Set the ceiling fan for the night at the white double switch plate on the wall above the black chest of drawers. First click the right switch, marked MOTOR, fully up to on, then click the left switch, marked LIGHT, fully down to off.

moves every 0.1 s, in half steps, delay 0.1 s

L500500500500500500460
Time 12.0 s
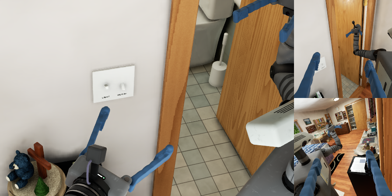C544 R574676491429517432433515573124e621749535 L503676404545508589586522455124e458752338

L498508513499498498460
L494522533499496498460
L488542564495494496500
L482562593494490494460
L478574611493488492460
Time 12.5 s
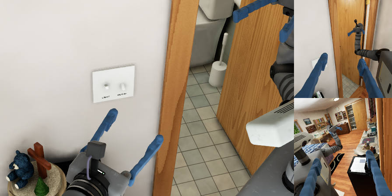C544 R574676491429517432433515573124e621749535 L501681412542509590588520457084e459756339

L480582619493486492460e521558529
L481584621493486492460
L484586622493486492460
L487588620493486492460
L492590620493486492460
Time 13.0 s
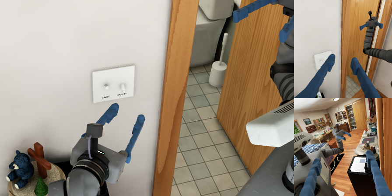C544 R574676491429517432433515573124e621748535 L498696434536510593592514463044e462765344

L495592618493484492460e527550540
L497594617493484492460e529550543
L502596614491484492500e531550547
L507598613491484492465
L509598610491484492500
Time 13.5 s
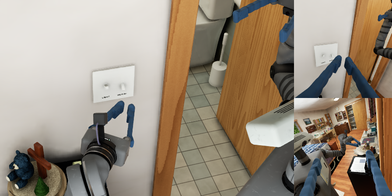C544 R574676491429517432433515573124e621748535 L497715458527514595596506472000e468776352

L510596607493486492500
L510586591494488494500
L510570575495490496500
L508548551495492496500
L504526528
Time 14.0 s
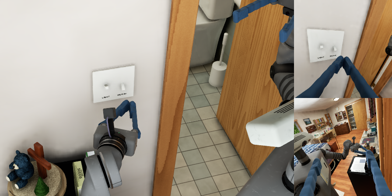C544 R574676491429517432433515573124e621748535 L499732477520517596598501479000e475785361

hold
L499504503500498500500
L498502501
hold
L498502504
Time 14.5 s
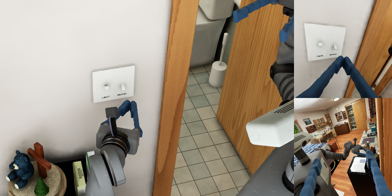C544 R574676491429517432433515573124e621749535 L500734480519517597598500481000e477786363

L494508513504500500500
L488516527508500498500
L484524541511500499500
L483524551511500499500
L484518553511500499500
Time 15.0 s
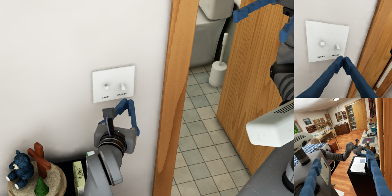C544 R574676491429517432433515573124e621749535 L497737485519513597598500481000e481790365

L485506547508500498500
L489492534
L494480522e501494530
L497470511
L498466504
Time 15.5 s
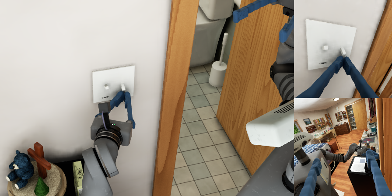C544 R574676491429517432433515573124e621749535 L495736492519509598598500481000e482790370

L498466501
L499468498
L501478497
L502486492
L506484474
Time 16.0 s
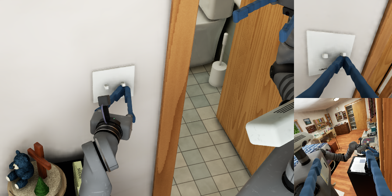C544 R574676491429517432433515573124e621749535 L495732492519510598598499481000e480788372

L505478456
L492460449
L474444455
L453438474
L443440493
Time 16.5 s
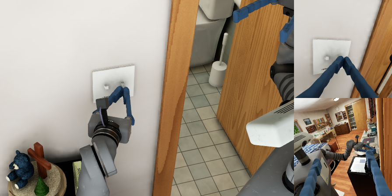C544 R574676491429517432433515573124e621749535 L494725484519509598598500481000e477786369

L447454516
L458476528
L474500531
L484518525
L494532515
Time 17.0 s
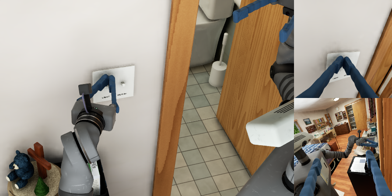C544 R574676491429517432433515573124e621749535 L485719488519509598598500481000e472778372

L498538508
L499536503e520528491
L499536503
L500524504
hold
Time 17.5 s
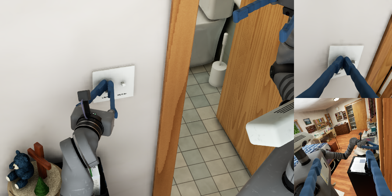C544 R574676491429517432433515573124e621749535 L484725488519508598598500481000e475782370

hold
L500510500
L503508485
L503502461497500499540
L505496428491500500540
L505486399483500503540
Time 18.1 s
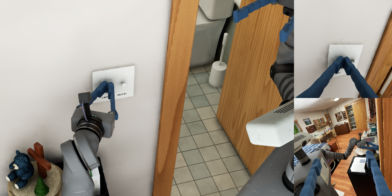C544 R574676491429517432433515573124e621749535 L485725487519508598598500481000e475783369

L506482381475500505540
L506480373471502505540
L506480377471502505540
L507482390473502506540e460432426
L507486415480502505540
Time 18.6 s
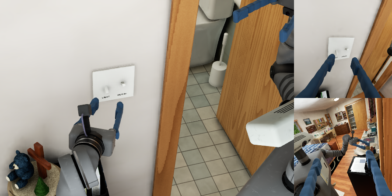C544 R574676491429517432433515573124e621749535 L485722462518525595598500481066e465771349

L505490440486500503540
L503494464491500500528
hold
hold
L500500500500502500500
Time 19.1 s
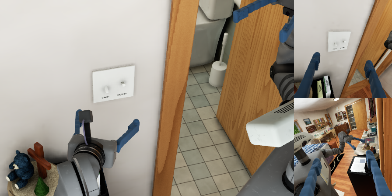C544 R574676491429517432433515573124e621749535 L486720452518533593598500481124e463766343

hold
hold
hold
hold
hold
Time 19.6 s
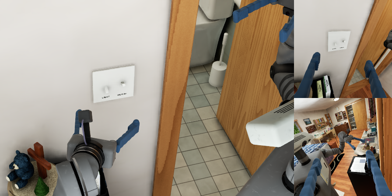C544 R574676491429517432433515573124e621749535 L486720452518533593598500481124e463766344

hold
hold
hold
hold
hold
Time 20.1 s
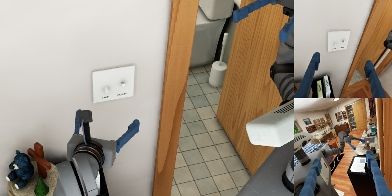C544 R574676491429517432433515573124e621749535 L486720452518533593598500481124e463766344

done
